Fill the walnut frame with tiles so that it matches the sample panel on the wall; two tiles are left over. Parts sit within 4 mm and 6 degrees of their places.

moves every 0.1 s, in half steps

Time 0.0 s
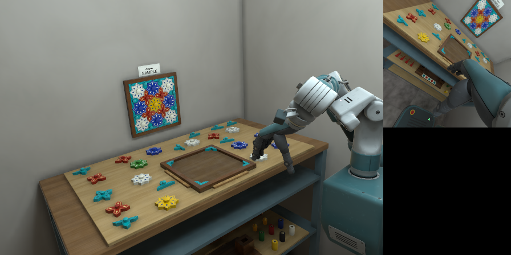C519 R548592428499600500439499579096t515488623i521606624m504606625r487607622l472604602e608557478

R502500500
Rm500498500
Ri498500500m500481499r500489501l500498501
Ri496500500m500456485r500458494l502476507
Ri495500500m502446462r502437467l506446496
Rm502461457r503451448l507440468
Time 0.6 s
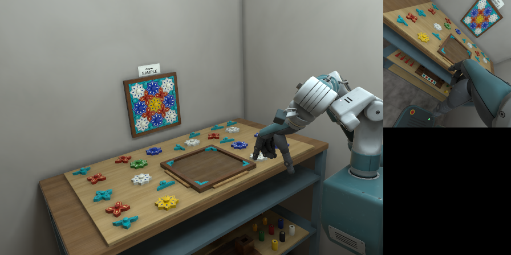C519 R548592428499600500439499579076t515488623i516605624m505551598r489548601l476560605e608557478

Ri498500500m502484471l505464455
Rl501491466
Rm500499494l500501485
R502500498m500500495r500501495
R502498498l500500497
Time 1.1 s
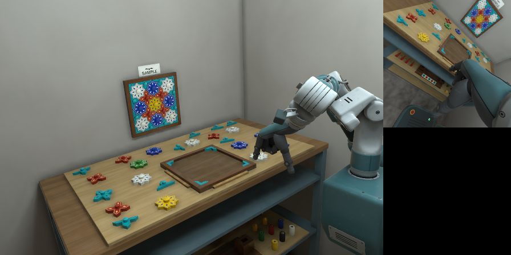C519 R548592428499600500439499579072t515488623i515606624m506543575r490540568l479539561e608557478

R502492498e500494500
R502486498e500486500
R502480500e500478500
R502474500e500472500
R502466500e500466500
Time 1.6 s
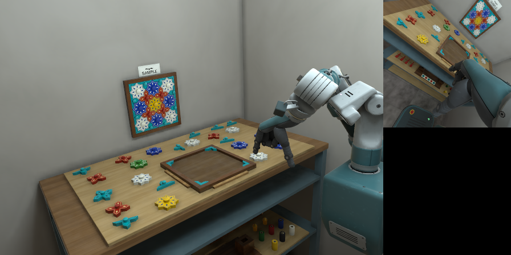C519 R548587428499600500439499579072t515488623i515606624m506544574r490540566l478539559e609553478

R502460498e500462500
R502454498e500458498
R502450498e502456498
R502450500e502456498
R502456500e500458500
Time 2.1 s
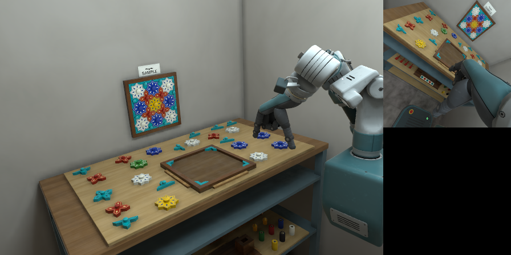C519 R548575428499600500439499579072t515488623i515606624m506544574r490540566l478539559e609542477

R502458500e500458500
R502460498e500458500
R502458498e500458500
R502458498e500458500
R502458500e500458500
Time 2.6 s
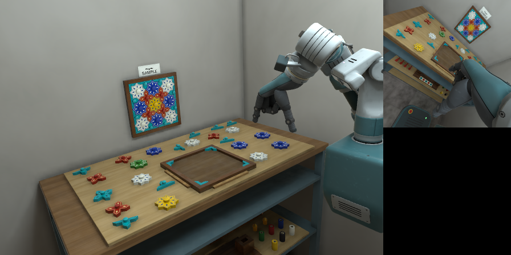C519 R548564428499600500439499579072t515488623i515606624m506544574r490540566l478539559e609530477

R502460500e500460500
R502462500e498460500
R500458498e500458500
R502458498e500458500
R502460498e500460500
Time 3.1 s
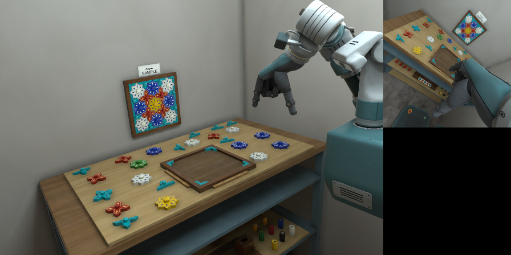C519 R548553428499600500439499579072t515488623i515606624m506544574r490540566l478539559e609519477

R502462500e500460500
R502458500e500460500
R502456500e500460500
R502458498e500460500
R502460498e500460500
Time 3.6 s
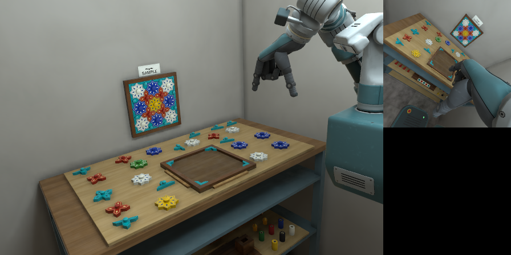C519 R548540428499600500439499579072t515488623i515606624m506544574r490540566l478539559e609508477

R502462498e500460500
R502462498e500460500
R502460500e500460500
R502460500e500460500
R502458500e500460500
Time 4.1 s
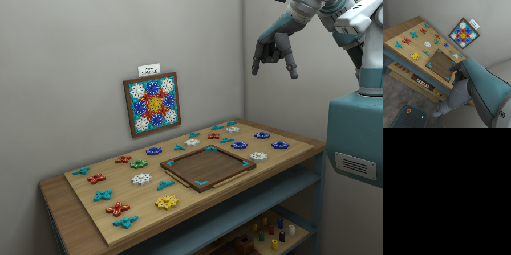C519 R548530428499600500439499579072t515488623i515606624m506544574r490540566l478539559e609497477

R502460498e500460500
R502462498e500460500
R502462498e500460500
R502460500e500460500
R502458500e500460500
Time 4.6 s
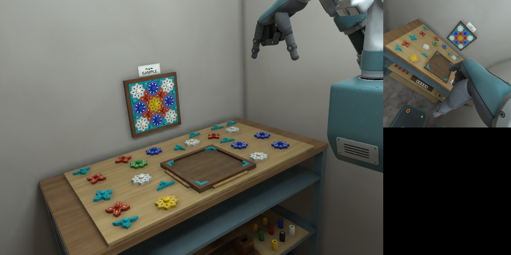C519 R548519428499600500439499579072t515488623i515606624m506544574r490540566l478539559e609487477

R504460499e500460500
R504462497e498460500
R502460498e498460500
R502458498e500458500
R502458498e500458500
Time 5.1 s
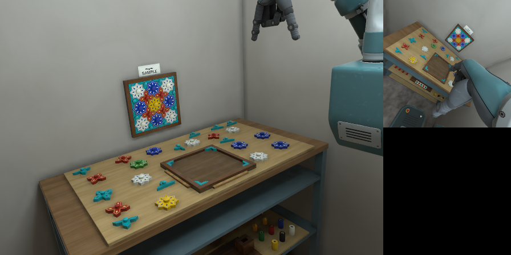C519 R548508428499600500439499579072t515488623i515606624m506544574r490540566l478539559e609476477

R502458500e500458500
R502460500e500458500
R502462498e500458502
R502468498e498458502
R502474498e498466502
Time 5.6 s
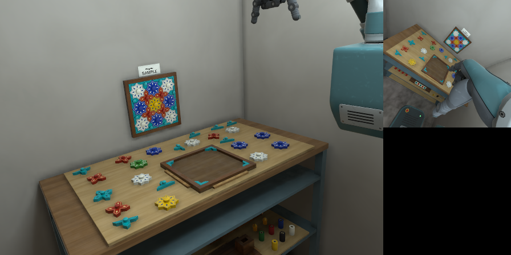C519 R548498428499600500439499579072t515488623i515606624m506544574r490540566l478539559e609464477

R502480500e498478502
R502488500e500490500
Re500496500
hold
R504498497
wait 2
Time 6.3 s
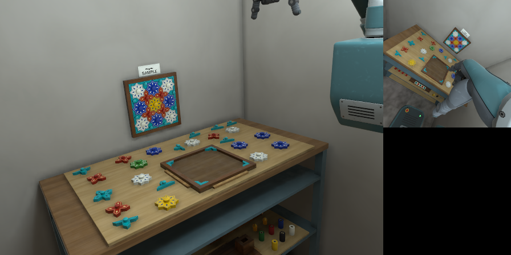C519 R548496428499600500439499579072t515488623i515606624m506544574r490540566l478539559e608461478

hold
B506506505
B516517514
B527529523
B535537529
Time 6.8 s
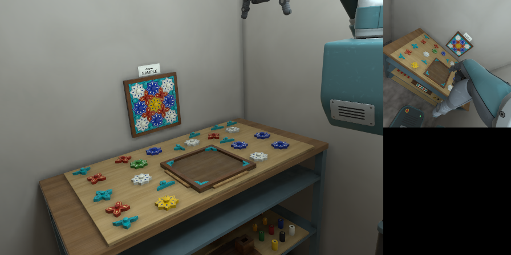C519 R542496425498600500436499577072t515488623i515606624m506544574r490540566l478539559e598461478

B538541533
B537540533
B533535529
B525527522
B515516513
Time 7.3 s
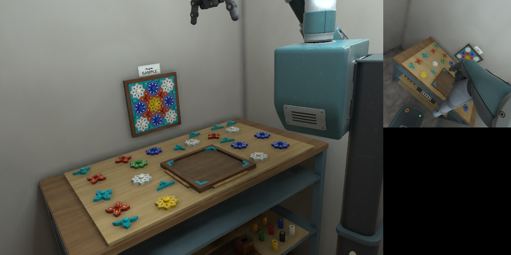C519 R511496417499600500428500569072t515488623i515606624m506544574r490540566l478539559e566461476

hold
hold
hold
hold
hold
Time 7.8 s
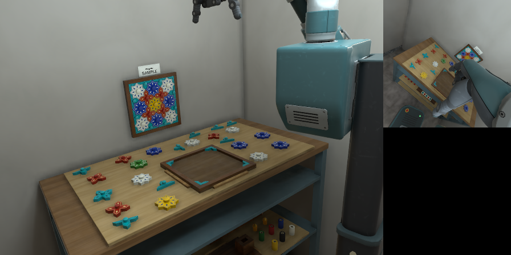C519 R513496417499600500428499569072t515488623i515606624m506544574r490540566l478539559e564461476

hold
hold
hold
hold
E497501
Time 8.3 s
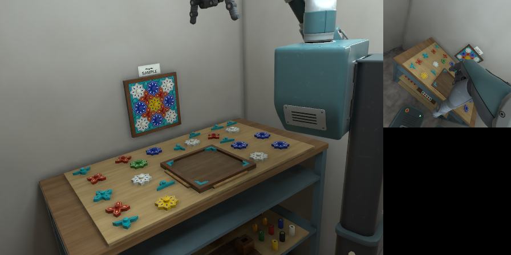C519 R512496417499600500428499569072t515488623i515606624m506544574r490540566l478539559e564461476

E487505
E478508
E479508
hold
hold
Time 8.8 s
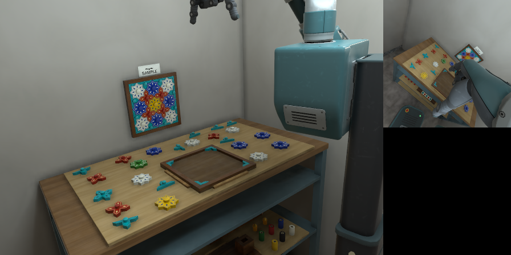C519 R512496417499600500428499569072t515488623i515606624m506544574r490540566l478539559e564461476

hold
hold
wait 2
R495522507500486500500t500501500i500499500e503500522
R488546514500470500500t500506502i500494502e509500541
R481566524500464500500t500511501i500489501e518496550
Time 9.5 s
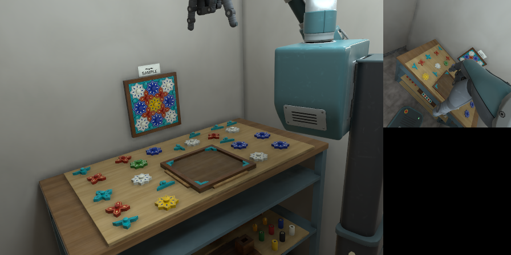C519 R511499418499600500423499564071t515489623i515604624m506544574r490540566l478539559e565461480

R475582529500464500500t500514500i500485498e524492546
R472592532498464500500t500511497i500489495e527492539
R471596530498464500500t500509493i500490488e522496534
R470598532500464500500t500511486i501488485e499512540
R468598532500466502500t500510485i501489488e474528551
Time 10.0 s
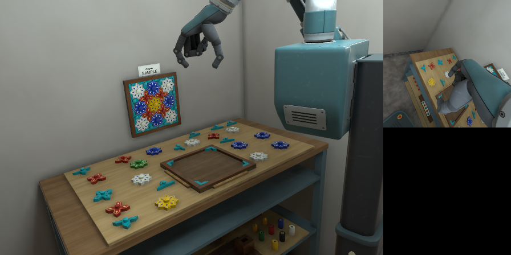C519 R502525428500600500405500531037t516510617i516580613m506544574r490540566l478539559e569461491

R468598532498466502500t501511490i501490495
R468598532498464500500t501508496i500498499e453556564
R470598532500464500500t500503498i500499499m500500499r500500499e444576571
R470598532500464502500t500500499i500498500m501500500r500501500e437602582
R470598532500464502500t500502499i500496500m500500501r500500501e438628590
